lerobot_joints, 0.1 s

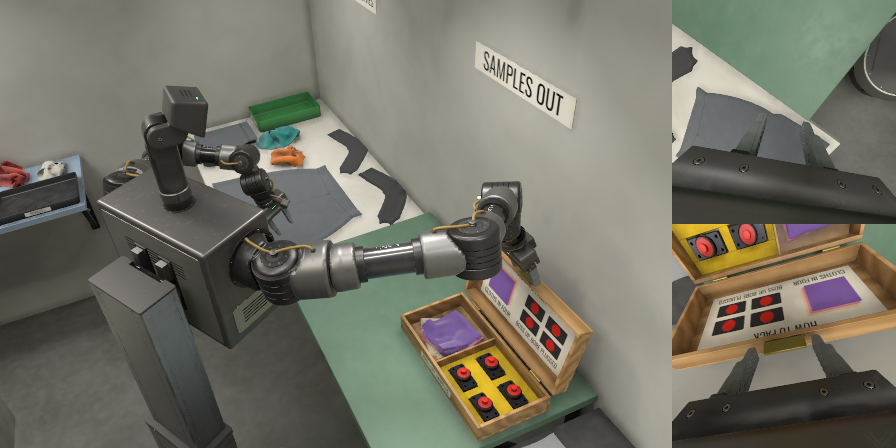R joints 100 57 -111 79 -66 -10 -38, 614 -553 292, 32 -20 -93, 50 86 -1, 74. L joints 71 42 -89 102 -64 -25 42, 543 241 161, 27 -14 -95, -94 18 -30, 46. Torso joints 925. Base. Camera -519 -956 1376, 58 53 -61, 61 -78 -9
{"right_j1.pos": 100.2, "right_j2.pos": 56.5, "right_j3.pos": -111.1, "right_j4.pos": 78.7, "right_j5.pos": -65.5, "right_j6.pos": -9.8, "right_j7.pos": -38.3, "right_grip.pos": 67, "left_j1.pos": 71.4, "left_j2.pos": 41.6, "left_j3.pos": -89.4, "left_j4.pos": 102.3, "left_j5.pos": -64.5, "left_j6.pos": -24.8, "left_j7.pos": 42.0, "left_grip.pos": 42, "t1.pos": 925.2, "forward.pos": 0.0, "left.pos": 0.0, "turn_left.pos": 0.0}

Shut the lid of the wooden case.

{"right_j1.pos": 99.1, "right_j2.pos": 56.3, "right_j3.pos": -111.1, "right_j4.pos": 77.5, "right_j5.pos": -64.3, "right_j6.pos": -9.5, "right_j7.pos": -39.0, "right_grip.pos": 66, "left_j1.pos": 71.4, "left_j2.pos": 41.6, "left_j3.pos": -89.4, "left_j4.pos": 102.3, "left_j5.pos": -64.5, "left_j6.pos": -24.8, "left_j7.pos": 42.1, "left_grip.pos": 42, "t1.pos": 925.2, "forward.pos": -0.1, "left.pos": 0.0, "turn_left.pos": 0.0}
